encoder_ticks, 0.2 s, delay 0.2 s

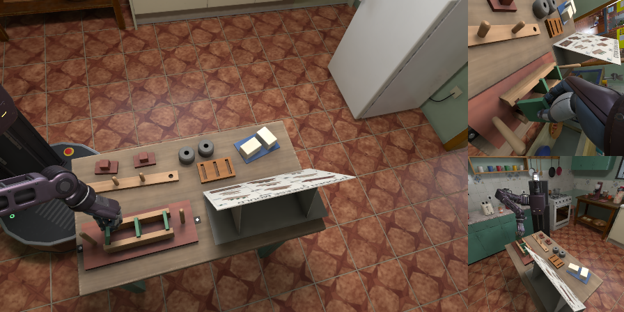R joints 121 26 -129 105 -103 52 -152, 534 -89 131, 13 -48 -87, 69 67 -27, 6, tips 11 30 106, 18 49 106, 2 48 107, -8 33 53, -18 33 48. Torso joints 509. Base. Camera 853 -171 986, -12 45 -88, 89 44 11
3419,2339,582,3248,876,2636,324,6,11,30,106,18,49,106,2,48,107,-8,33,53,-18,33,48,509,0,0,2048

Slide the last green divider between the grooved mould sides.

3411,2340,581,3254,864,2632,341,0,12,36,105,18,46,106,2,45,106,-8,34,54,-18,33,48,509,0,0,2048
